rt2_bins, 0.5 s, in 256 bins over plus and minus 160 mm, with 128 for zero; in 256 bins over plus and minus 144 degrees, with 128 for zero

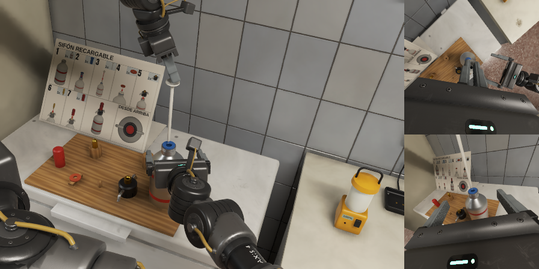R 504 -105 257, 56 78 -26, 81 -58 0, 110. L 564 -24 417, 33 -19 -93, -50 -87 0, 9. Base. Camera -7 -607 842, 62 52 -58, 69 -72 10

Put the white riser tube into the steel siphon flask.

0 128 128 128 128 128 128 0 129 127 109 128 128 128 239 128 128 128
